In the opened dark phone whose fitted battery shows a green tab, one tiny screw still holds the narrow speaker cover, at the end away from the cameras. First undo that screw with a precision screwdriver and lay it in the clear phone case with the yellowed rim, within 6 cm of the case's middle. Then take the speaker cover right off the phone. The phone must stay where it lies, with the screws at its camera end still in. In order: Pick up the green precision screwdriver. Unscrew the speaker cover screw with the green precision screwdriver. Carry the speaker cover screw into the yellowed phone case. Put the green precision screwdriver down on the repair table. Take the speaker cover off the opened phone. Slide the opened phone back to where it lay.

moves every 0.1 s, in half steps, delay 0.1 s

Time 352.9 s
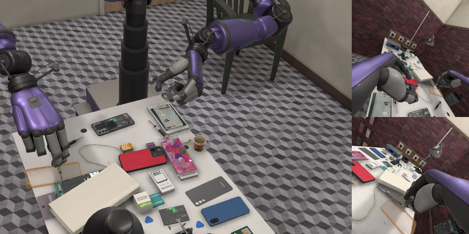C540 R424756495515597481554476420000t526570717i541591718m511596719r483575598l461574589e301664614 L505739569421538452448500586010t530444695i530391698m511424630r483430615l463432604e637720712

Rt499508498i499498499
R498498503
R494498508
R492498511t499507498i499499500m500493497
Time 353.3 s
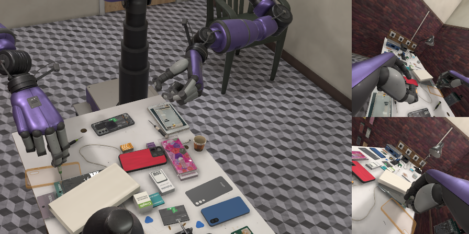C540 R423756495515597481554476420000t526570717i541591718m511596719r483575598l461574589e300664614 L505739569421538452448500586010t530444695i530391698m511424630r483430615l463432604e637720712

R492498511
R494498511
R494498511
R492498511
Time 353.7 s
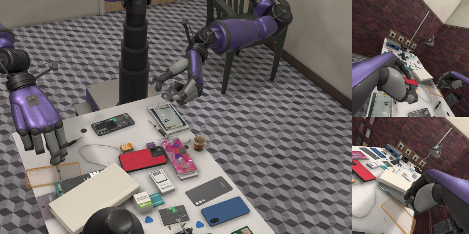C540 R422756497515597481554475420000t526570717i540592719m511597719r483575598l461574589e298664617 L505739569421538452448500586010t530444695i530391698m511424630r483430615l463432604e637720712

R489498512
R490500510
R492500511
R493500512
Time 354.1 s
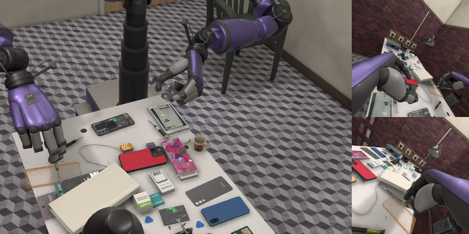C540 R420756499515597481554475420000t526570717i540592719m511597719r483575598l461574589e297665619 L505739569421538452448500586010t530444695i530391698m511424630r483430615l463432604e637720712

R493498510
R495498506
hold
hold
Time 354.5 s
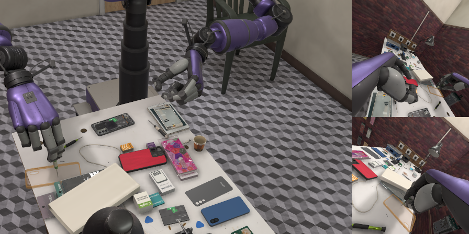C540 R419756500516597481554475420000t526570717i540592719m511597719r483575598l461574589e296665620 L505739569421538452448500586010t530444695i530391698m511424630r483430615l463432604e637720712

R499500502
hold
R499502502
hold
R499500504
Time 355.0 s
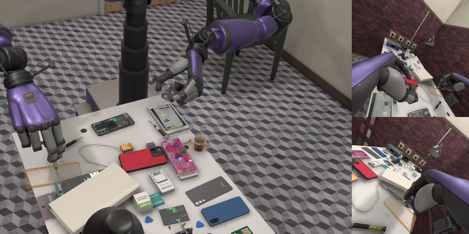C540 R419757500515597481555476420000t526570717i540592719m511597719r483575598l461574589e296665620 L505739569421538452448500586010t530444695i530391698m511424630r483430615l463432604e637720712

R499500504
hold
R499500502
hold
